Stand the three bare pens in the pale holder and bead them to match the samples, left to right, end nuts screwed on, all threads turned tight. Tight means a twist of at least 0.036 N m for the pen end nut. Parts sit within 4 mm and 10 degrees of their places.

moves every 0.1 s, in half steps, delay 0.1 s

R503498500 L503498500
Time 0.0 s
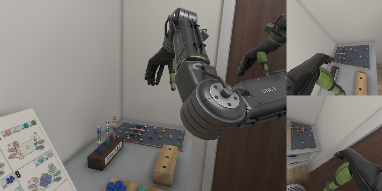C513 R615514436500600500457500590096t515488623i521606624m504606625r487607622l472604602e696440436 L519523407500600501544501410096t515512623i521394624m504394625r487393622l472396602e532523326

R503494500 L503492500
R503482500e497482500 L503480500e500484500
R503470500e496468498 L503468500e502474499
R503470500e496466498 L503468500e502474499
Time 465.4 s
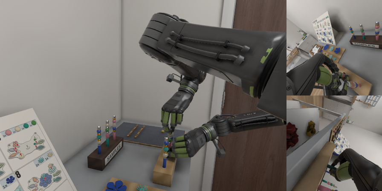C513 R526584395411537527471500404000t516536624i517556626m507545563r490543556l478542551e640537383 L525562395500600500573500568004t515464624i523446625m506443625r490459564l479461558e511490351

Lt500494499i499504499r500500497l501500498
Ll501500498
Lr500500497l500500498
Lt500493498i500503499l500500498
Lr500499497l500499498
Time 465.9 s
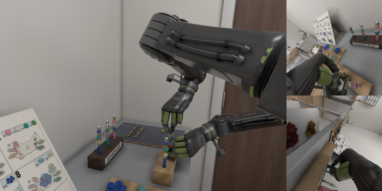C513 R526584395411537527471500404000t516536624i517556626m507545563r490543556l478542551e640537383 L525562395500600500573500568004t515464624i523447625m506444625r490460560l479461554e511490351

L503498498500506500500
L503498498500528500500
L502498499500554500500i499502499r500499498l500499499e492484489
L502498499500580500500
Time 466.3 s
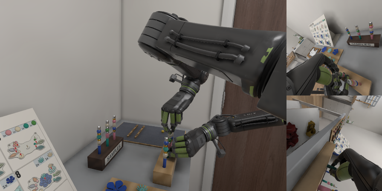C513 R526584395411537527471500404000t516536624i517556626m507545563r490543556l478542551e640537383 L525562396500600500583500556003t515464624i524447625m506444625r490459558l479460553e511489350

L502498496500598500500t500492497r500499499l500499499
L502498496500606500500t500491497i499503499m500505498r500499499l500499499e458480452
L502498496499608498500t500490497i499504499m500506498
L502498496499608498500e437508430
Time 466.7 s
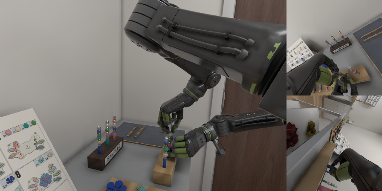C513 R526584395411537527471500404000t516536624i517556626m507545563r490543556l478542551e640537383 L525562395500600500600500496003t515464624i524447625m506444625r490458557l478459551e504485342

L502498496500606500500
L502498496500606500500e433534410
L502500496499606498500
L500500497500600497500
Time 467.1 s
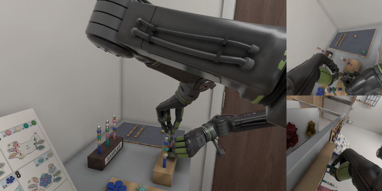C513 R526584395411537527471500404000t516536624i517556626m507545563r490543556l478542551e640537383 L525562395500600500565500424003t515464624i524447625m507444625r490457556l478458551e490488325

L499500498500594497500
L499500498499582498500
L499500498499572498500
L500500500499566498500
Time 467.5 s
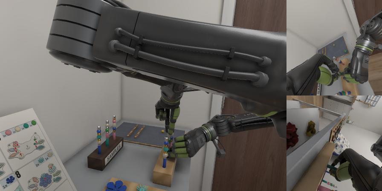C513 R526584395411537527471500404000t516536624i517556626m507545563r490543556l478542551e641537383 L525562394500600499493499400003t515464624i524447625m507444625r490457556l478458551e482493310

L500500500500564497500
L500500500500562497500
L499500498499562498500
L500500500499566498500
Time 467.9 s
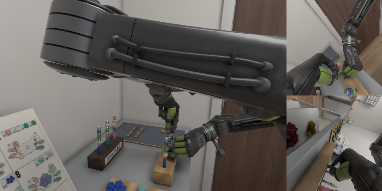C513 R526584395411537527471500404000t516536624i517556626m507545563r490543556l478542551e641537383 L524562395500600500453500412003t515464624i524447625m507444625r490457556l478458551e481496308

L503500500498572497500
L503500500498580497500
L503500500499590498500e523516570
L503500500499600498500
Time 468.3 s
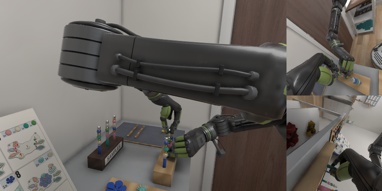C513 R526584395411537527471500404000t516536624i517556626m507545563r490543556l478542551e641537383 L524562395500600500414500449003t515464624i524447625m507444625r490457556l478458551e482501315

L504498499498606497500
L504498499496608498500e557510599
L506498501497608500500
L506498501498608501500
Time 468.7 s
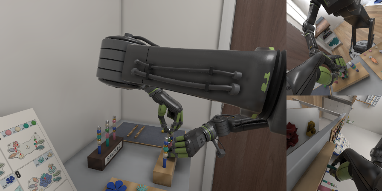C513 R526584396411537527470500404000t516536624i517556626m507545563r490543556l478542551e641537383 L524562395500600501406500534003t516463624i524447625m507444625r490457556l478458551e491503333

L504498499497592500500e562502571
L506498498497568500500
L505496496498540501500
L503498498t499492497i499503499
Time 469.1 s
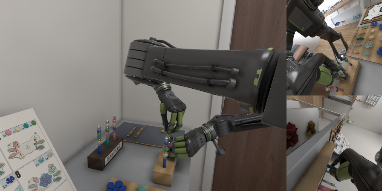C513 R526584396411537527471500404000t516536624i517556626m507545563r490543556l478542551e640537383 L524562396501600501443500582003t515463624i524447625m507444625r490457556l478458551e502503346

Lt499493498i499502499m499504498
hold
Lt499494498
Lt500497499i500501500m500502499
L503498498500498500500t501500500i501500500m501500500
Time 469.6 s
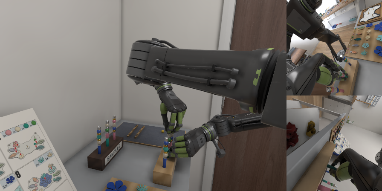C513 R526584396411537527470500404000t516536624i517556626m507545563r490543556l478542551e641537383 L524562396500600500445500584003t515464624i523447625m506444625r490457556l478458551e504503347

L503498498500494500500t500502500i500498500m501498500
L503498498500488500500t500504500i500496500m500496500
Rt503513496 L503498498500478500500t500508500i499489500m500492500r500501502l500501502
L502496496500464500500t500506500i500488500m500491500r500501504l501502503
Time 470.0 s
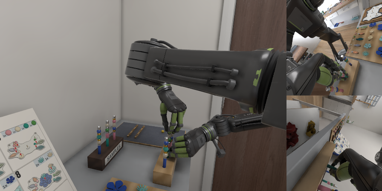C513 R526584396411537527471500404000t516536624i517556626m507545563r490543556l478542551e641537383 L524562396500600500440500580009t515467624i524444625m507441625r490457556l478458551e503504347

L502496496500440500500t500503500i500493500m500495500r500503505l501502505e469500468
L502498496501414502500m500499500r500501506l500501503
L502498496501398502500i500501500e442496423
L501498494500392500500m500501500r500499503l500500502
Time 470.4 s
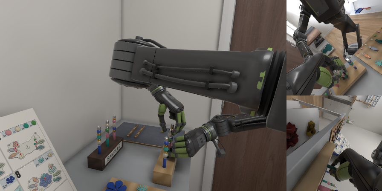C513 R526584395411537527471500404000t516536624i517556626m507545563r490543556l478542551e641537383 L524562395500600500408500539022t515471624i524435625m507435625r490460563l478460556e496504339

L502496496500392500500r500500502
L503496498503392500500r500500502e457490410
L505496496503400500500l500500502
L505496496503412500500e481476440
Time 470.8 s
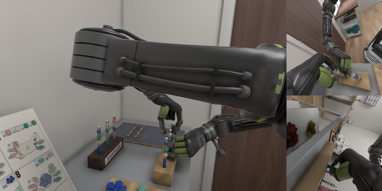C513 R526584395411537527471500404000t516536624i517556626m507545563r490543556l478542551e641537383 L524562395500600499408500460021t515471624i524435625m507435625r490460565l478460557e484502320

L503498498501420502500
L503498498501426502500l501500501e496468471
L503498498500432500500
L503496498500436500500e498492487
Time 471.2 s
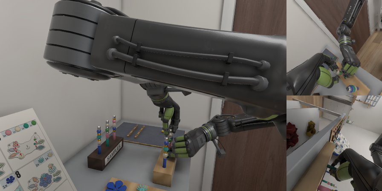C513 R526584395411537527471500404000t516536624i517556626m507545563r490543556l478542551e641537383 L524562395500600500446500416021t515471624i524435625m507435625r490459566l479461559e481496309

L505498496500434500500e495518494
L504498499501432502500e496528505
L504496502503428500500e501530519
L504496502503422500500
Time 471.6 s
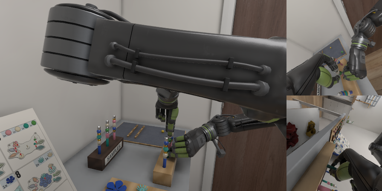C513 R526584395411537527471500404000t516535624i517556626m507545563r490543556l478542551e641537383 L524562394500600499492499400021t515471624i524435625m507435625r490459566l479461559e481498308

L503496500501412502500
L504494502501402502500
L506496501500396500500e541486591
L504498499498394501500
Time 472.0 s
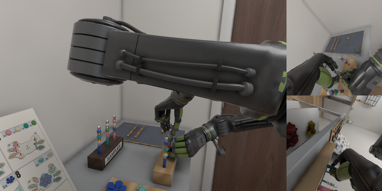C513 R526584395411537527471500404000t516536624i517556626m507545563r490543556l478542551e641537383 L524562395501600500549500413021t515471624i524435625m507435625r490459566l479461559e484499319

L503498500500392503500e558492594
L503498500498392501500
L503498498497392502500e563478573
L503498498497392502500e574450568
